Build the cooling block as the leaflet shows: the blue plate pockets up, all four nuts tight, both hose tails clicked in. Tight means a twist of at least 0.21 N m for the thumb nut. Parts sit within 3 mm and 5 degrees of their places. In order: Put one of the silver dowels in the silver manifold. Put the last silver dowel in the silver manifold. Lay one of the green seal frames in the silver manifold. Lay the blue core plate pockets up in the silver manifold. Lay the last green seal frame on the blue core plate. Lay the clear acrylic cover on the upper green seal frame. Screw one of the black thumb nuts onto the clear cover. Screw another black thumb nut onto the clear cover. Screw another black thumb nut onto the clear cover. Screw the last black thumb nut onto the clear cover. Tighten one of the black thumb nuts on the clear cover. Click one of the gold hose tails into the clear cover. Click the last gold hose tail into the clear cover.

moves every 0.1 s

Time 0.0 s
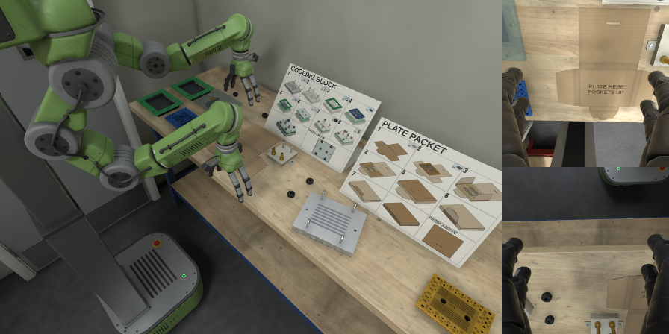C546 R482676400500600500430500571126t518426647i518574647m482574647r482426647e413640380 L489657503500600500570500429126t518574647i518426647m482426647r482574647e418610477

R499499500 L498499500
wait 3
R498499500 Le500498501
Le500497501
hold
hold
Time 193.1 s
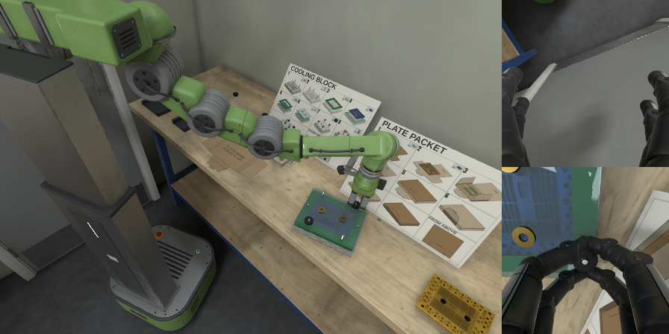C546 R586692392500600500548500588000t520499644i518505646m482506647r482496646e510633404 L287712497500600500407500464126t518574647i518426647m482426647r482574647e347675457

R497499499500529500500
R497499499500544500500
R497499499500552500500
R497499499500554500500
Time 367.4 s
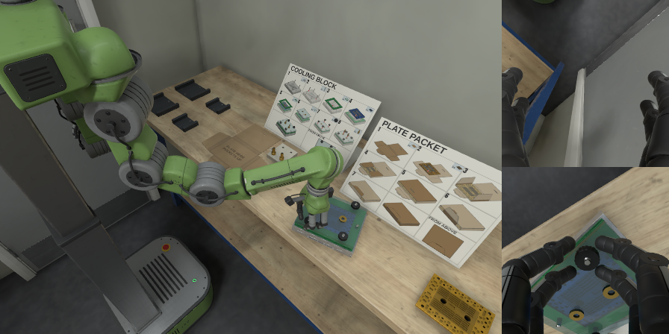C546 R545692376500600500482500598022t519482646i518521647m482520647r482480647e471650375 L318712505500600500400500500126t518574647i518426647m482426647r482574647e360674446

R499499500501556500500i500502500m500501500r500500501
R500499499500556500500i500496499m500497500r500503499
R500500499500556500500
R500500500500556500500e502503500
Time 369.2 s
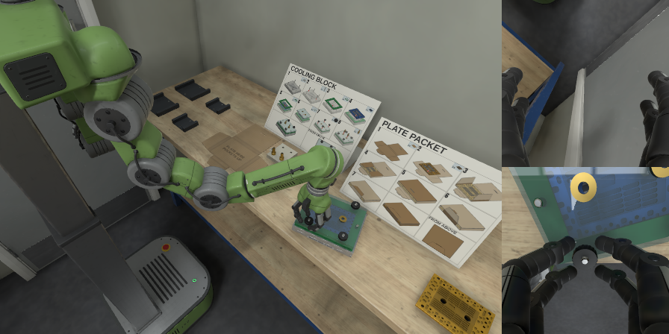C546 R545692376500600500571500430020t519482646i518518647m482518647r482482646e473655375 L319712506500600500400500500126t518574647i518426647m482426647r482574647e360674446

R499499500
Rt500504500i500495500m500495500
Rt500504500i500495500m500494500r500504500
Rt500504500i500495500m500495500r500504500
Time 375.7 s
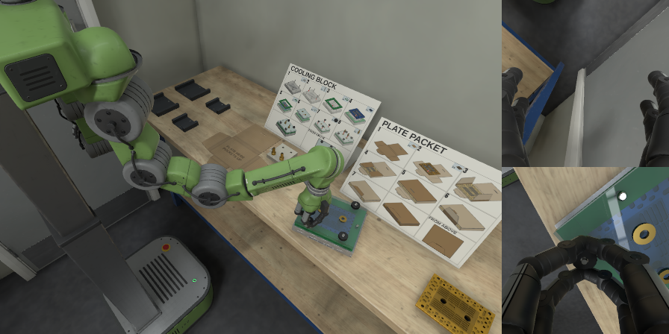C546 R546692376500600500594500533000t520497645i518503646m482502645r482496646e472652375 L319712505500600500400500500126t518574647i518426647m482426647r482574647e360674446

R499500500500554499500m500480488
R499499500500554500500e502503500
R499500500500554500500
R499500501500542500500
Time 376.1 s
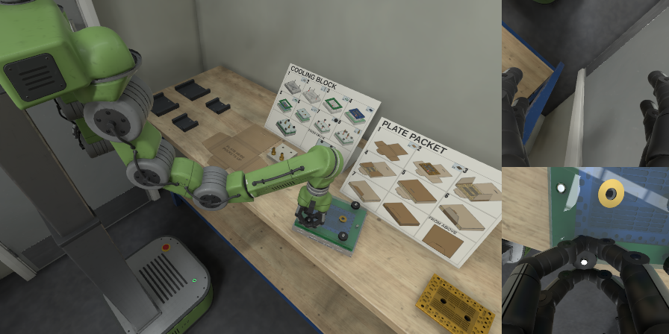C546 R546692376501600500589499455000t520497645i518503646m482502645r482496646e473655375 L319712505500600500400500500126t518574647i518426647m482426647r482574647e360674446

R499499501500520500500
hold
hold
hold
Rt499511494i500479487m500482490r500520488
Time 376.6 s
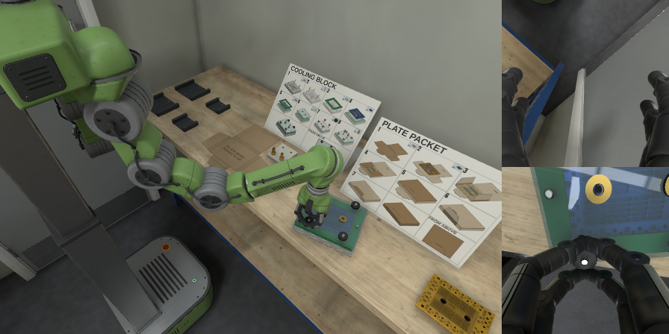C546 R546692376500600499584499446000t520497645i518503646m482502645r482496646e473655375 L319712505500600500400500500126t518574647i518426647m482426647r482574647e360674446

R499498501500495500500t499502498i500492494m500494496r500508495
R499498501500476500500t499490501i500508499m500509501r500492500
R499499501500456500500t499485502i500514500m500516502r500486501e497491500 Le500501500
R499498501501446500500t499484503i500517502m500518503r500484502
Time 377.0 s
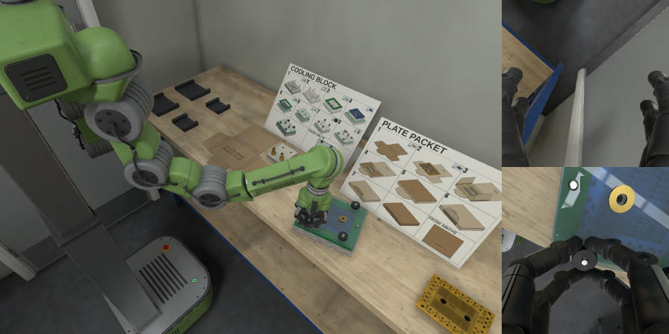C546 R546692376500600500599500487008t519487646i518511645m482509645r482489646e472654376 L319712505500600500400500500126t518574647i518426647m482426647r482574647e360674446

R499498501501444500500t499488502i500516502m500518503r500485502
R499500499500444500500t499497501i500507501m500509501r500494501
R500500499500445500500i500501500m500501500r500499500
R500500499500446500500t500502500i500497500m500497500r500503500
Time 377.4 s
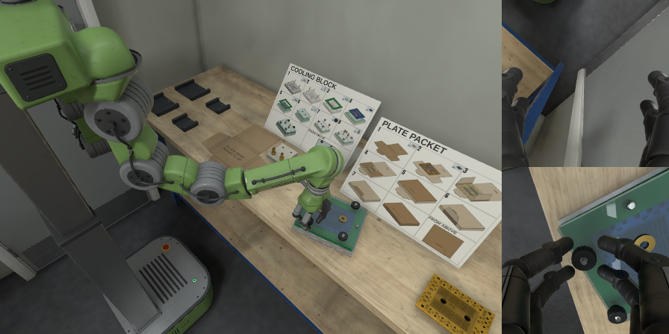C546 R546692376500600500575500566024t518481647i518521647m482521647r482480647e471650375 L319712506500600500400500500126t518574647i518426647m482426647r482574647e360674446

R499500499500445500500
R499499499500445500500
R499499500500446500500
R499499500500446499500
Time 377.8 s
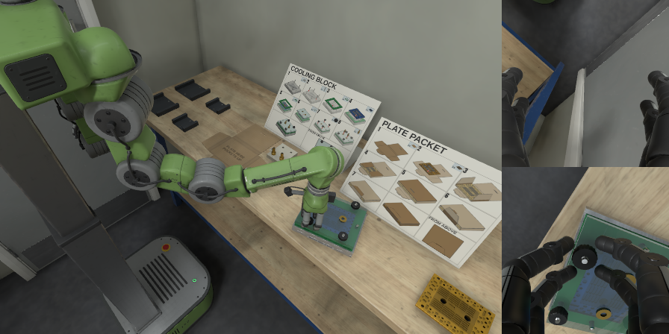C546 R546692376500600500501500600021t518481647i518518647m482518647r482482647e471647375 L319712506500600500400500500126t518574647i518426647m482426647r482574647e360674446

R499500500500445500500
R499500499500446500500
R499499499500446500500e498489500
R499499499500446500500
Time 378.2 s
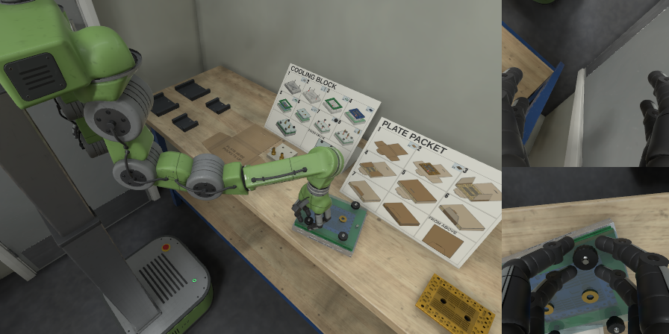C546 R546692376499600500427499569021t518481647i518518647m482518647r482482647e470643375 L319712506500600500400500500126t518574647i518426647m482426647r482574647e360674446

R499499500500445500500
R499500500500445500500
R499500500500446500500
R499500499500446500500
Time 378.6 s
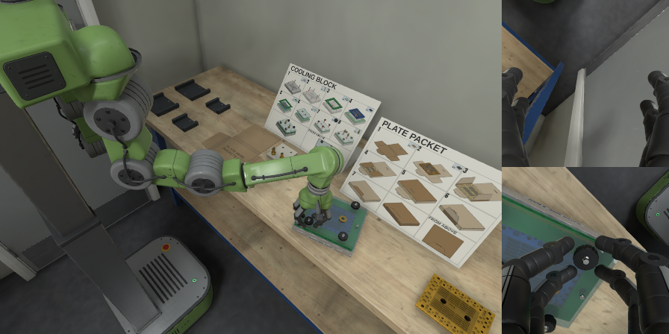C546 R546693376499600500400499492021t518481647i518518647m482518647r482482647e470639376 L319712506500600500400500500126t518574647i518426647m482426647r482574647e360673446

R499499499501445500500
R499499499501446500500
R499499499500446499500
R499500500500445499500e497489500 Le500501500
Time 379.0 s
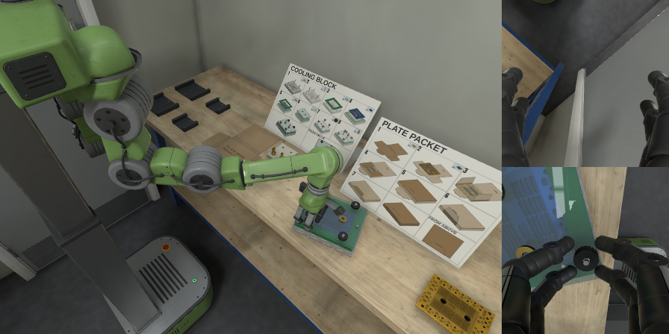C546 R546693376500600500439499421021t518481647i518518647m482518647r482482647e469636375 L319712505500600500400500500126t518574647i518426647m482426647r482574647e360673446

R499500500500445500500
R499499499500446500500
R499499499500450500500
R499499499500469500500
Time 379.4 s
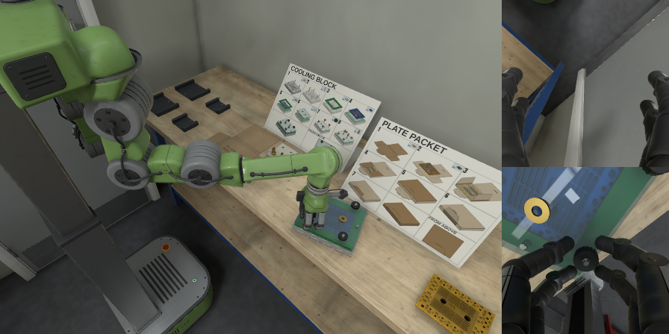C546 R545693376500600499511499401021t518481647i518518647m482518647r482482647e469632376 L319712506500600500400500500126t518574647i518426647m482426647r482574647e360674446

R499500500500489500500
hold
hold
Rt500504500i500497500m500497500r500504500
Rt500506500i500495500m500494500r500506500
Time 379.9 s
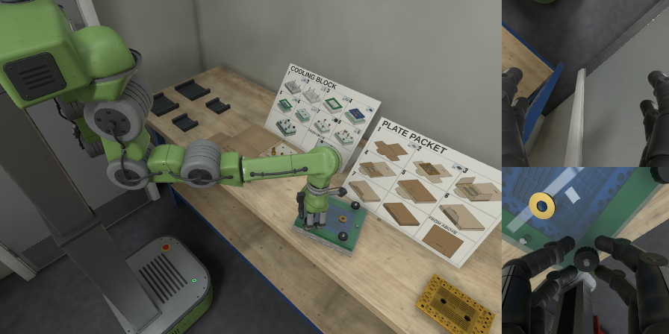C546 R546693376500600499515499401018t518483647i518517647m482517647r482484647e468631376 L319712506500600500400500500126t518574647i518426647m482426647r482574647e360674446

R499499499t500506500i500495500
Rt500506500i500495500m500494500r500506500
Rt500506500i500495500m500494500r500506500
Rt500506500i500495500m500494500r500506500
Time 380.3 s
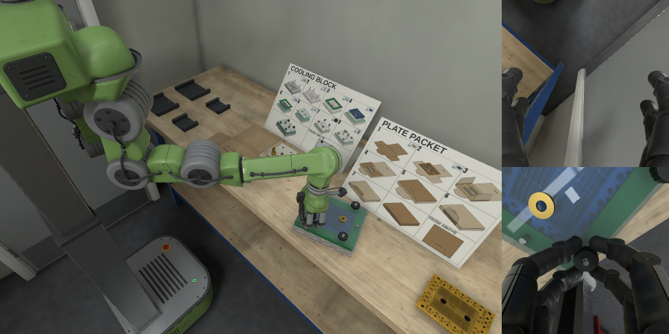C546 R545693376500600499515499401005t518491647i518511647m482511647r482490647e468631376 L319712505500600500400500500126t518574647i518426647m482426647r482574647e360674446

Rt500506500i500494500m500499500
Rt500502499i500498499m500497498r500503498
Rt500507496i500490495m500488494r500512494
Rt500511493i500483491m500480490r500519490
R500499499500504500500t500513494i500482491m500480491r500520491
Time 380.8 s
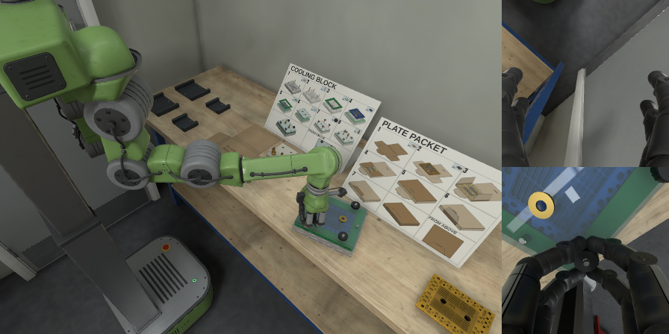C546 R545693376500600499515499401000t519495646i518508646m482507646r482494646e468631376 L319712506500600500400500500126t518574647i518426647m482426647r482574647e360674446

R500498499500523500500
R500498499500543499500i500483492m500482492r500518491
R500498500500552499500t499513493i500480490m500483491r500517490
R500499499500554500500t499514492i500478488m500480489r500519488
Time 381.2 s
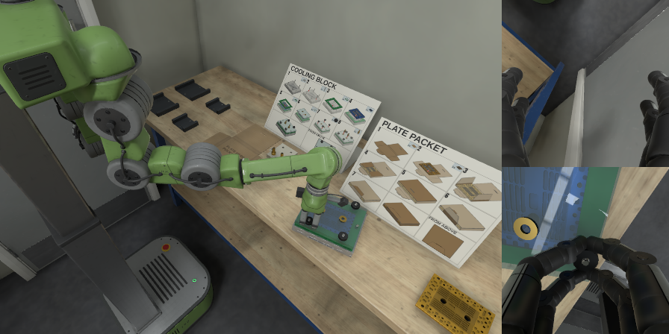C546 R545693376500600499462499407000t519496646i518507646m482504645r482498645e468634376 L318712506500600500400500500126t518574647i518426647m482426647r482574647e360674446

R500499499500555500500t499515492i500477488m500479488r500520488
R500498499500554500500
R500499499500554500500
R500499499500554500500i500477487
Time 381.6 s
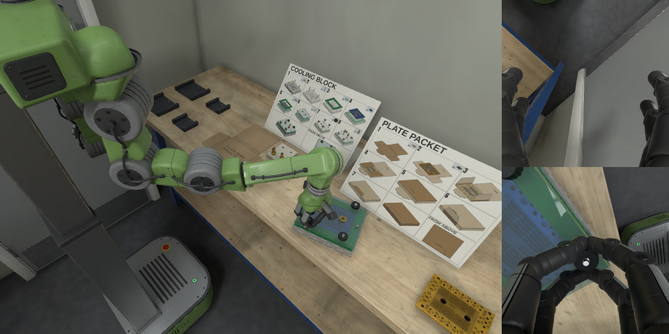C546 R546693376499600500406499465000t519496646i518507646m482505646r482498644e469638375 L319712506500600500400500500126t518574647i518426647m482426647r482574647e360674446

R500499499500554500500m500478487
R500499499500554500500t499513493i500481490m500481489r500516491e500506500
R499499499500554500500t499511495i500483492m500482491r500514493
R499499499500552500500t499513493i500481490m500479489r500515492
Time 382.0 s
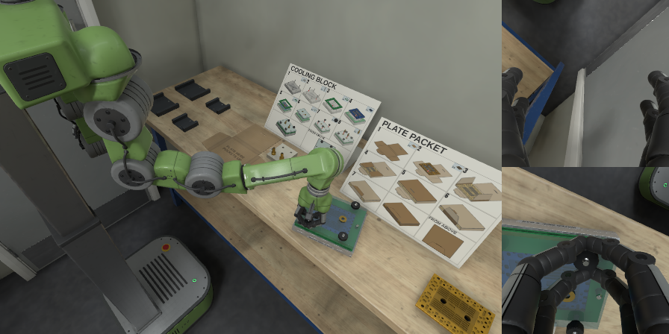C546 R545693376499600501411499545000t519496646i518506646m482508647r482500644e470641375 L318712505500600500400500500126t518574647i518426647m482426647r482574647e360674446

R500499499500539500500t499515492i500479488m500476487r500516490
R501499498500525500500t499515492i500482490m500473486r500517490
R501499498500519500500t499517491i500483490m500472485
R500500499499519500500
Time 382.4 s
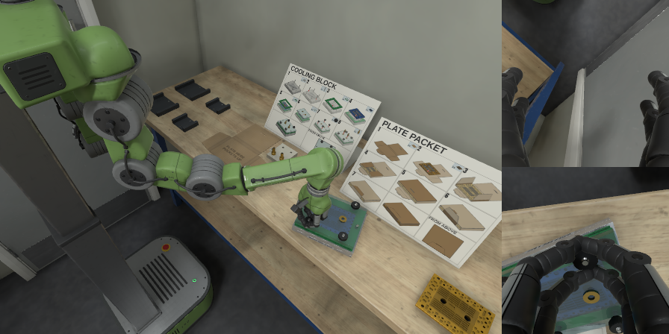C546 R545693376500600501439499580000t519494647i518501644m482511648r482503643e470644375 L318712506500600500400500500126t518574647i518426647m482426647r482574647e360674446

R500500499499519500500t499519490
R500500499500499500500
hold
hold
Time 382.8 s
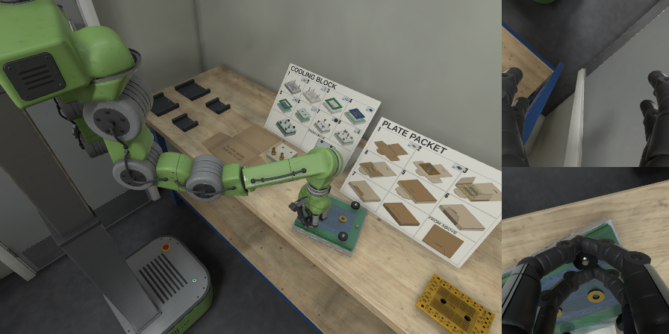C546 R545693376500600501444499583000t519494647i518501644m482512648r482503643e470644375 L318712506500600500400500500126t518574647i518426647m482426647r482574647e360674446

Rm500469484
hold
R500500499500501500500
R500500499500511500500
R500500499500526500500
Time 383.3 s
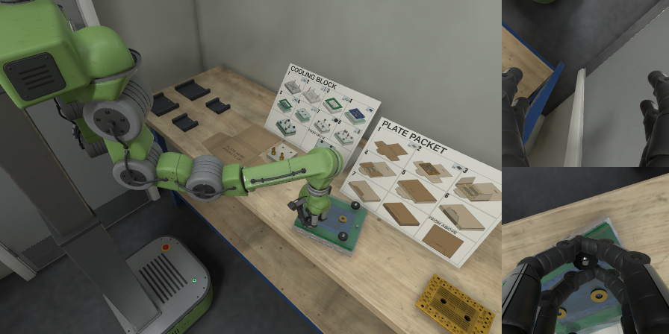C546 R545693376500600501454499589000t519494647i518500644m482512648r482504642e470644375 L318712506500600500400500500126t518574647i518426647m482426647r482574647e360674446

R500500499500524500500i500483490
R500500499500512500500
hold
hold
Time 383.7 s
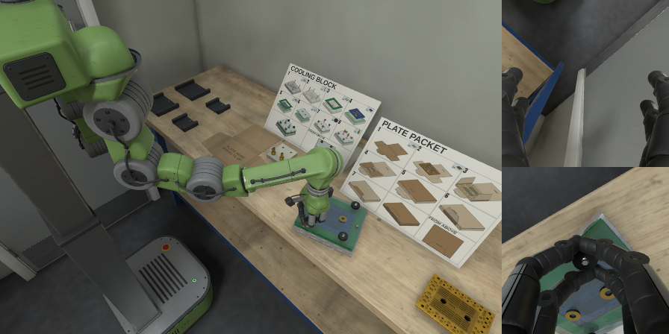C546 R545693376500600501469499595000t519493648i518499644m482512648r482504642e470646375 L318712506500600500400500500126t518574647i518426647m482426647r482574647e360674446

R500500499500481500500
R500500499500461500500
R500500499500454500500
R500501500499453500500i500481489r500518490
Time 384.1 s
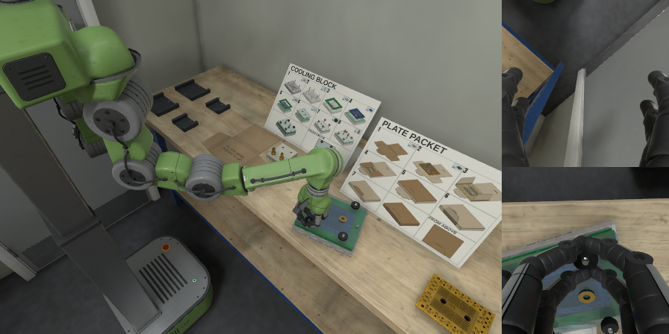C546 R545693376500600501424499564000t519496646i518505645m482507647r482500644e470644375 L318712506500600500400500500126t518574647i518426647m482426647r482574647e360674446

R500501500499452500500i500479488
R501500499500455500500
R501500499500472501500r500520488
hold
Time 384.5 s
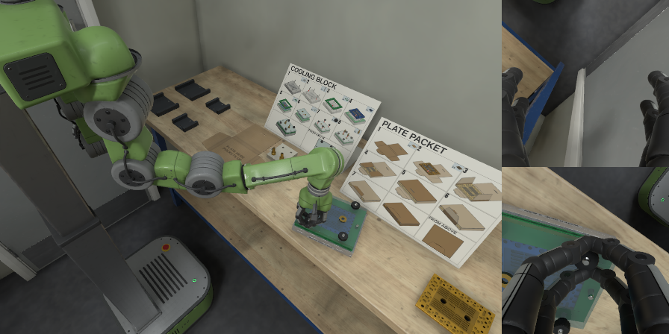C546 R546693376499600500402499518000t520501644i518508647m482508648r482499644e470641375 L319712505500600500400500500126t518574647i518426647m482426647r482574647e360674446

Ri500476486
hold
Ri500474486
R499500499t498511494
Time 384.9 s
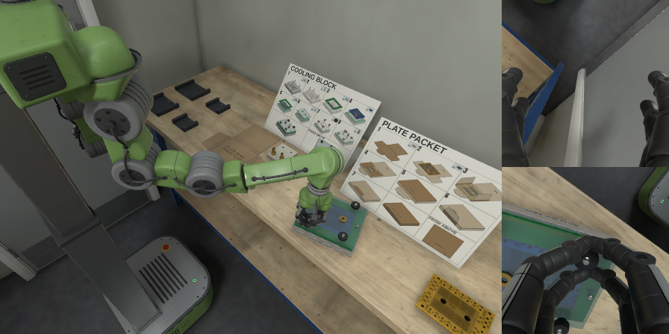C546 R546693376499600500402499518000t520501644i518508647m482508648r482499644e470641375 L319712506500600500400500500126t518574647i518426647m482426647r482574647e360674446

hold
R498501499
hold
Ri500473485
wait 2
R499501499500482500500
R499501499500467500500
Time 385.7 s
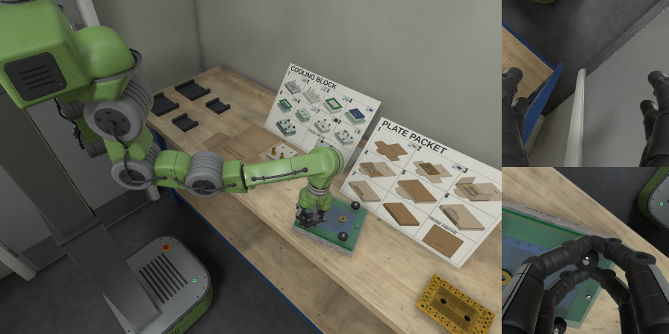C546 R546693376499600500400499508000t520502643i518509647m482508648r482498644e470640375 L319712506500600500400500500126t518574647i518426647m482426647r482574647e360674446

R499501499500476500500t498509495i500475486m500474485r500520489
Rt498509495i500473485m500476486r500521489
R500500499r500522488
hold
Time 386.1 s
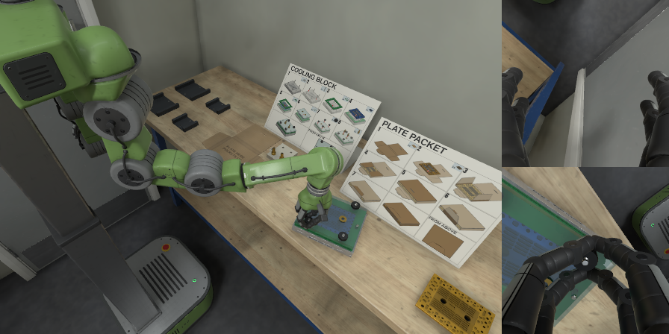C546 R545693376499600500401499487000t520503643i518511648m482504646r482498645e470640375 L318712506500600500400500500126t518574647i518426647m482426647r482574647e360674446

R500500499500503500500i500471484
R500500499500523500500m500477486
R500500499500544500500
R500500499500553500500e500506499
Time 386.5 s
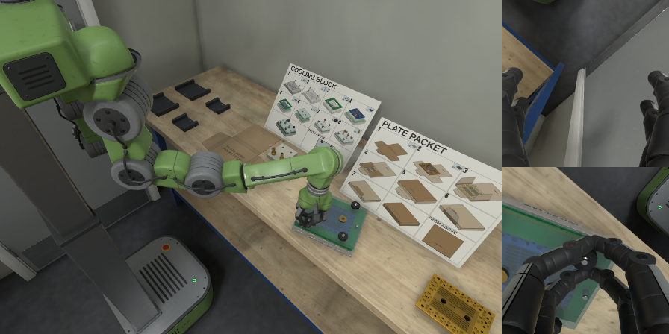C546 R545693376499600500402499520000t520502643i518511648m482506647r482499645e470641375 L318712506500600500400500500126t518574647i518426647m482426647r482574647e360674446

R500500498500552499500
R500500498500533499500
R500500499500512500500
hold
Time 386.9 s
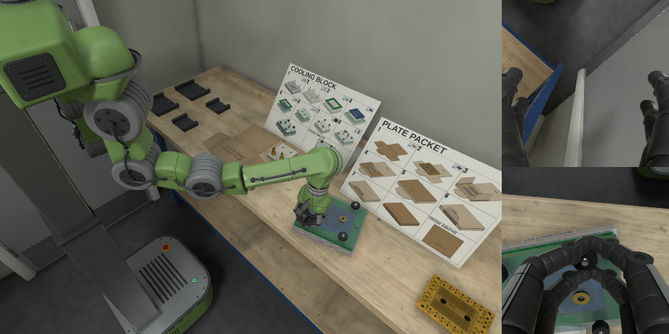C546 R545693376499600499422500563000t519501644i518508648m482508647r482501644e470643375 L318712505500600500400500500126t518574647i518426647m482426647r482574647e360674446

Rm500472485
R500500499502502500500r500518489
R500500499502499499500t499505497i500482489m500481490r500509493
R499500499501496499500t499491501i500499496m500498497r500492500
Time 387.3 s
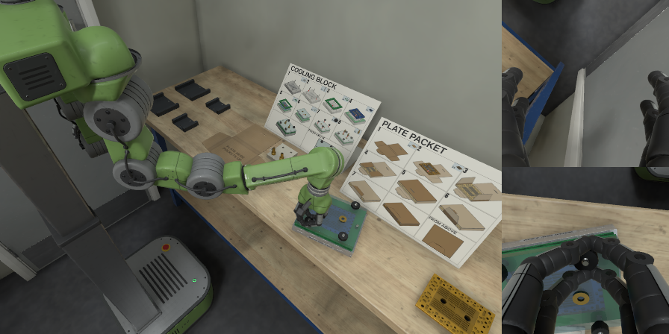C546 R545693376499600500421499561000t519500644i518508648m482508647r482501644e470642375 L318712506500600500400500500126t518574647i518426647m482426647r482574647e360674446

Rt499481502i500510498m500511499r500480502
R500500499501500499500t499480503i500513499m500513500r500479503
Rt499479504i500511501m500511501r500479504
Rt499485503r500480504
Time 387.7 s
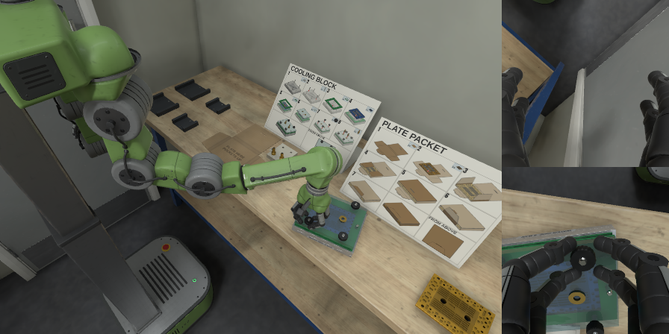C546 R545693376499600500419500559021t519481646i518518646m482518646r482484646e470643375 L318713506500600500400500500126t518574647i518426647m482426647r482574647e360674446

Rt500497501r500493501
Rt500503500r500498500
hold
Rr500501501
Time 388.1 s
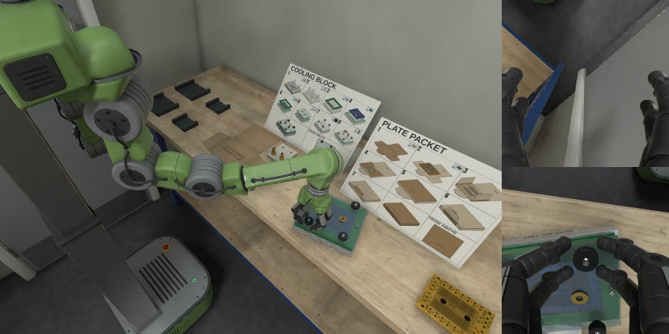C546 R545693376500600500419500559025t519479647i518520647m482519647r482478646e470643375 L319712505500600500400500500126t518574647i518426647m482426647r482574647e360674446

R499497500
R499486500
R498473503r500502500
R493469516500498500500
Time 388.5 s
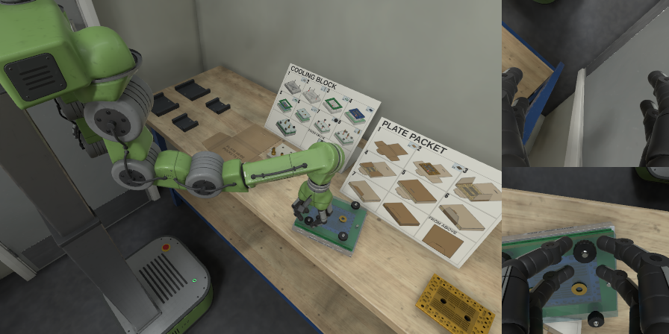C546 R545687377500600500419500559024t519480647i518520647m482520647r482479647e470640376 L319712505500600500400500500126t518574647i518426647m482426647r482574647e360674446

R489472529500496500500
R486481539500494500500
R484490546500493501500
R485495548500492501500
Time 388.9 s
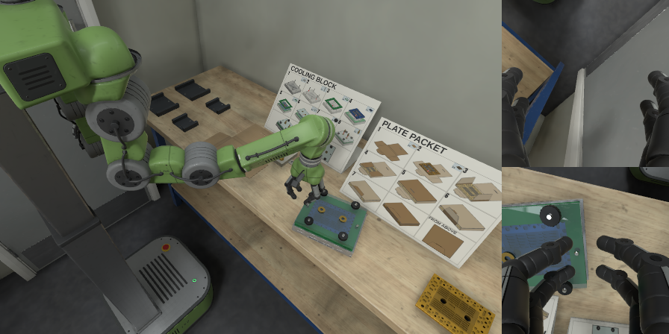C546 R539679393500600500415500552024t519480647i518520647m482520647r482480647e466637381 L318712506500600500400500500126t518574647i518426647m482426647r482574647e360674446

R487495548501492500500
R487495548501492500500
R487495548501492500500
R488495548501492500500
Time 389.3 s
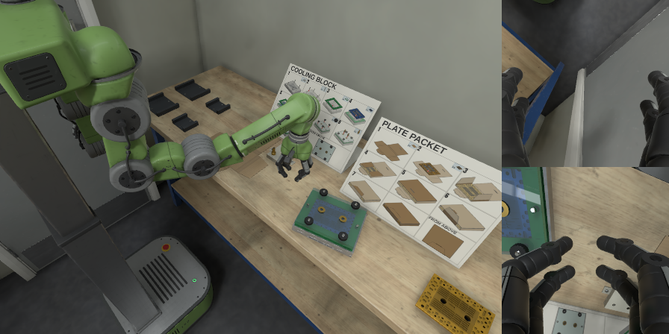C546 R534677415500600500409500541024t519480647i518520647m482520647r482480647e465636388 L319712506500600500400500500126t518574647i518426647m482426647r482574647e360674446

R490494548501492500500
R490494548501491500500
R490495548501492500500
R490495548501492500500
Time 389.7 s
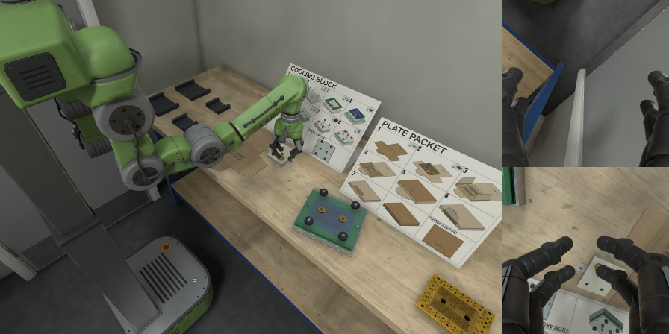C546 R529674437500600500404500529024t519480647i518520647m482520647r482480647e467634397 L318712506500600500400500500126t518574647i518426647m482426647r482574647e360674446

R490495549500492500500
R491495548501492500500e506489526
R491496546501492500500
R491499542501493500500
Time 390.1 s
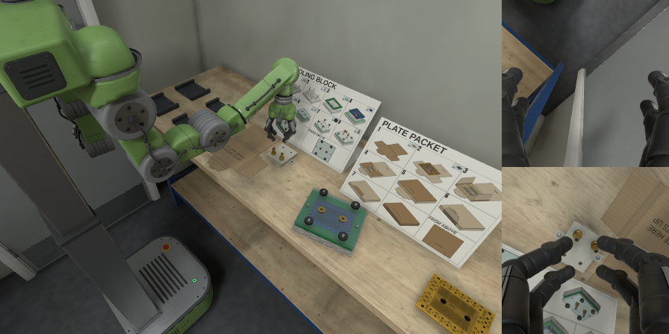C546 R525673458499600499401499517024t519480647i518520647m482520647r482480647e470630409 L318712506500600500400500500126t518574647i518426647m482426647r482574647e360674446

R493503535501494499500
R496509524501495499500
R497513513
R499512504502499500500
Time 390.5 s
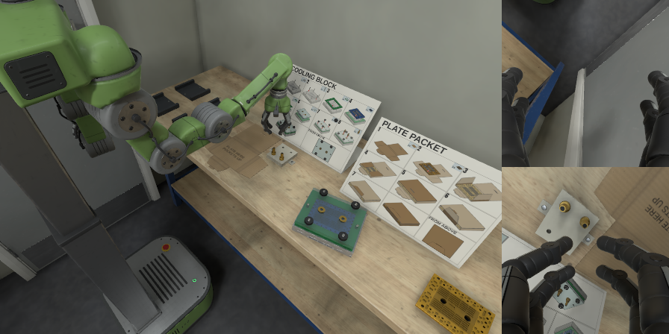C546 R523677471500600499401500510024t519480647i518520647m482520647r482480647e471630416 L318713506500600500400500500126t518574647i518426647m482426647r482574647e360674446

R500509499
R500505498
hold
hold
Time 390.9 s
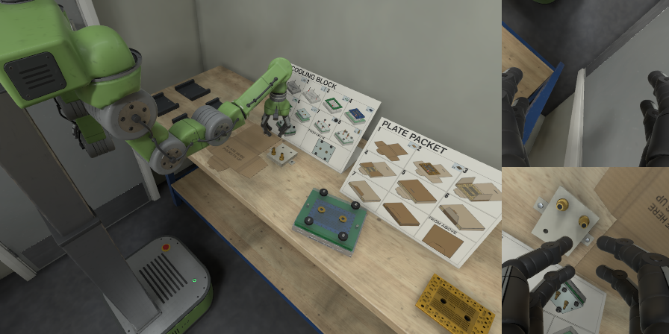C546 R523679471500600500400500510024t519480647i518520647m482520647r482480647e470632416 L318712506500600500400500500126t518574647i518426647m482426647r482574647e360674446

hold
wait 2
R501499498
hold
hold
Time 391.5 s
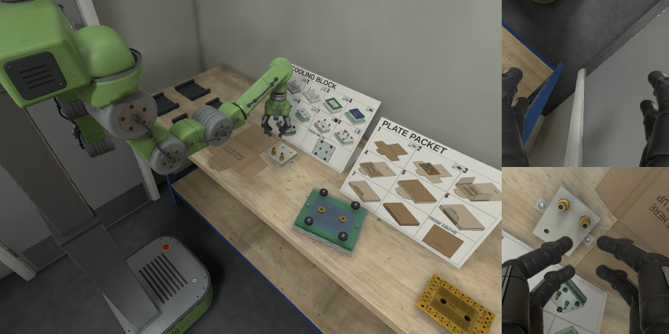C546 R523679471500600501400500510024t519480647i518520647m482520647r482480647e471632416 L318712506500600500400500500126t518574647i518426647m482426647r482574647e360674446

hold
R499515498
R499531498
R500534498499500499500
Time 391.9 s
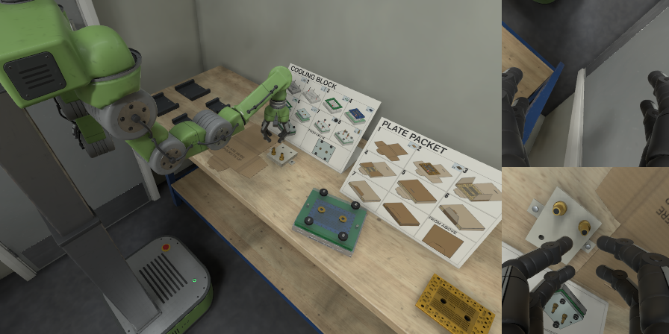C546 R523688470499600500400500510024t519480647i518520647m482520647r482480647e470635415 L318712506500600500400500500126t518574647i518426647m482426647r482574647e360674446

R500529498
R500524499
R500518499
R500511499
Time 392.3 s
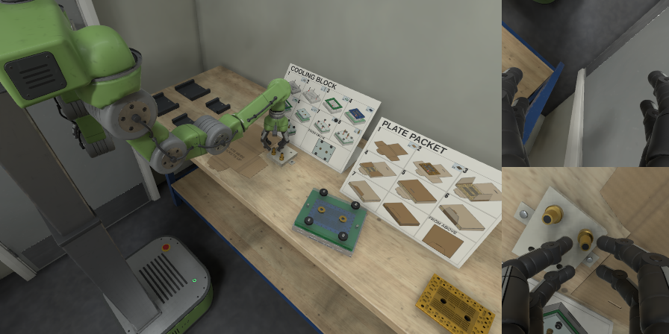C546 R523698470500600499400500510024t519480647i518520647m482520647r482480647e470640415 L318712506500600500400500500126t518574647i518426647m482426647r482574647e360674446

R499506499
hold
R500500498
hold
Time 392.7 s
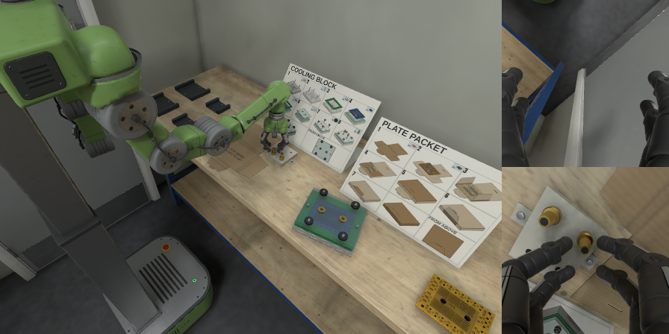C546 R523699470500600499400500510024t519480647i518520647m482520647r482480647e469641415 L318712506500600500400500500126t518574647i518426647m482426647r482574647e360674446

hold
Rt500503500i500497500m500497500r500504499
Rt500505500i500495500m500495500r500506499
Rt500505500
Rt500505500i500495500m500495500r500505500
Rt500505500i500495500m500495500r500504500
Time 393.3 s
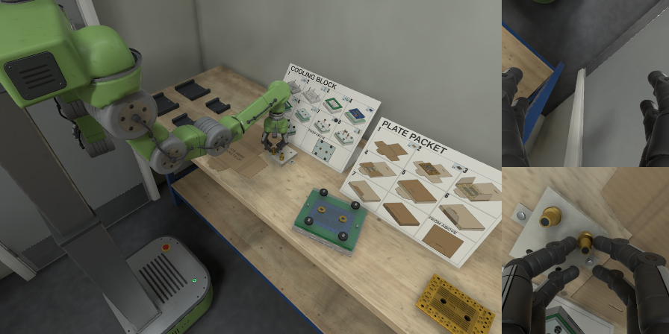C546 R523699470500600499400500510014t519485647i518515647m482515647r482485646e469641415 L318712506500600500400500500126t518574647i518426647m482426647r482574647e360674446

Rt500505500i500495500m500495500r500504500
Rt500505500i500495500m500495500r500505500
Rt500500499i500500499m500495500
Rt500500499i500500499m500495500r500505500
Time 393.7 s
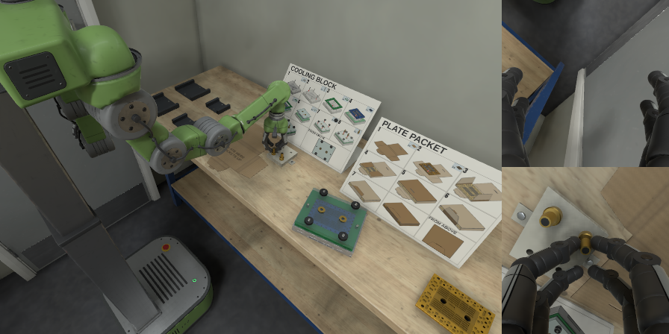C546 R523699470500600499400500510009t519488647i518513647m482509647r482490647e469641415 L318712506500600500400500500126t518574647i518426647m482426647r482574647e360674446

Rm500495500r500505500
Rm500498500r500502500
Rt500505498i500492497m500494497r500505497
Rt500508497i500489496m500490495r500509495
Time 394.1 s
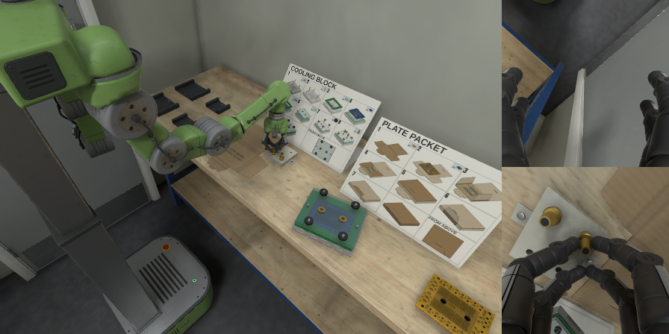C546 R523699470500600499400500510009t519488646i518513646m482506647r482493647e469641415 L318712506500600500400500500126t518574647i518426647m482426647r482574647e360674446

Rt500506498i500491497m500493496r500507496
R500495499m500493496
R500491499i500492497r500507497
R499487499t500506498i500491497m500492497
